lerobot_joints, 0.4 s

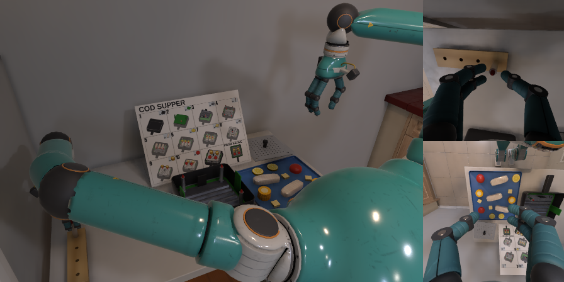R joints 8 147 48 104 -30 95 139, 321 -188 359, 0 0 -100, 0 100 0, 50, tips 0 -34 146, 12 33 147, -12 33 147. L joints 115 84 -113 69 -68 81 -3, 506 522 78, -11 6 -99, 99 -10 -12, 25, tips 0 22 145, 12 -21 147, -12 -20 147. Torso joints 439. Base. Camera -214 461 712, 75 -40 -52, -47 -88 0
{"right_j1.pos": 8.2, "right_j2.pos": 146.6, "right_j3.pos": 47.8, "right_j4.pos": 103.6, "right_j5.pos": -30.4, "right_j6.pos": 94.9, "right_j7.pos": 139.5, "right_grip.pos": 40, "right_thumb_x.pos": 0.0, "right_thumb_y.pos": -34.2, "right_thumb_z.pos": 145.7, "right_index_x.pos": 11.5, "right_index_y.pos": 32.8, "right_index_z.pos": 146.8, "right_middle_x.pos": -11.5, "right_middle_y.pos": 32.8, "right_middle_z.pos": 146.8, "left_j1.pos": 115.2, "left_j2.pos": 84.0, "left_j3.pos": -113.2, "left_j4.pos": 69.4, "left_j5.pos": -67.5, "left_j6.pos": 81.4, "left_j7.pos": -3.3, "left_grip.pos": 20, "left_thumb_x.pos": 0.0, "left_thumb_y.pos": 21.7, "left_thumb_z.pos": 145.3, "left_index_x.pos": 11.5, "left_index_y.pos": -20.5, "left_index_z.pos": 146.6, "left_middle_x.pos": -11.5, "left_middle_y.pos": -20.0, "left_middle_z.pos": 146.5, "t1.pos": 439.0, "forward.pos": 0.0, "left.pos": 0.0, "turn_left.pos": 0.0}

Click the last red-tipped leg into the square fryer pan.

{"right_j1.pos": 8.2, "right_j2.pos": 146.6, "right_j3.pos": 47.8, "right_j4.pos": 103.6, "right_j5.pos": -30.4, "right_j6.pos": 94.9, "right_j7.pos": 139.5, "right_grip.pos": 40, "right_thumb_x.pos": 0.0, "right_thumb_y.pos": -34.0, "right_thumb_z.pos": 145.7, "right_index_x.pos": 11.5, "right_index_y.pos": 33.2, "right_index_z.pos": 146.9, "right_middle_x.pos": -11.5, "right_middle_y.pos": 33.2, "right_middle_z.pos": 146.9, "left_j1.pos": 115.2, "left_j2.pos": 84.0, "left_j3.pos": -113.2, "left_j4.pos": 69.4, "left_j5.pos": -67.5, "left_j6.pos": 81.4, "left_j7.pos": -3.3, "left_grip.pos": 10, "left_thumb_x.pos": 0.0, "left_thumb_y.pos": 15.0, "left_thumb_z.pos": 145.2, "left_index_x.pos": 11.5, "left_index_y.pos": -12.9, "left_index_z.pos": 146.6, "left_middle_x.pos": -11.5, "left_middle_y.pos": -12.5, "left_middle_z.pos": 146.6, "t1.pos": 439.0, "forward.pos": 0.0, "left.pos": 0.0, "turn_left.pos": 0.0}
